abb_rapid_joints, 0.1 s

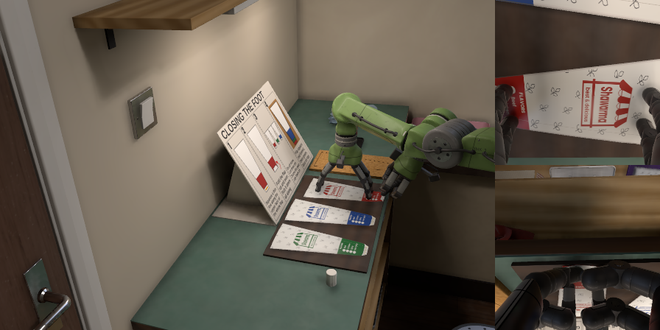R joints -24 -12 9 125 130 115 72, 451 -88 800, 50 0 -87, 0 100 0, 0, tips 0 0 147, 18 11 108, -18 11 108, -18 -11 108. L joints -30 30 39 29 139 121 -13, 567 -83 800, 0 0 -100, 100 -3 0, 126, tips 19 74 147, 18 -74 147, -18 -73 147, -18 74 147. Torso joints 635. Base. Camera 348 1211 1572, 33 -82 -46, -94 -34 -6
T_ROB_R: MoveAbsJ [-24.1,-12.5,9.2,125.4,130.0,115.3,72.1], vmax, fine, tool0;
T_ROB_R: g_MoveTo 0.0;
T_ROB_R: Set_thumb [0.4,-0.1,146.6];
T_ROB_R: Set_index [18.4,11.1,108.1];
T_ROB_R: Set_middle [-18.4,11.1,108.3];
T_ROB_R: Set_ring [-18.4,-11.3,107.9];
T_ROB_L: MoveAbsJ [-30.1,29.7,38.6,29.4,138.6,120.6,-13.0], vmax, fine, tool0;
T_ROB_L: g_MoveTo 126.1;
T_ROB_L: Set_thumb [18.6,74.0,146.5];
T_ROB_L: Set_index [18.4,-74.4,146.8];
T_ROB_L: Set_middle [-18.4,-73.1,146.6];
T_ROB_L: Set_ring [-18.4,74.1,146.6];
Set_torso [634.5];
Set_base [0.0,0.0,0.0];

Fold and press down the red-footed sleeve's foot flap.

T_ROB_R: MoveAbsJ [-24.1,-12.5,8.9,125.2,130.4,114.5,72.7], vmax, fine, tool0;
T_ROB_R: Set_thumb [0.4,-0.4,146.8];
T_ROB_R: Set_index [18.4,11.0,107.9];
T_ROB_R: Set_middle [-18.4,11.2,108.5];
T_ROB_R: Set_ring [-18.4,-10.9,108.4];
T_ROB_L: MoveAbsJ [-30.1,29.0,38.6,30.2,138.9,119.7,-12.3], vmax, fine, tool0;
T_ROB_L: g_MoveTo 116.7;
T_ROB_L: Set_thumb [18.5,74.4,146.0];
T_ROB_L: Set_index [18.4,-68.7,149.1];
T_ROB_L: Set_middle [-18.4,-68.7,148.3];
T_ROB_L: Set_ring [-18.4,74.2,147.0];
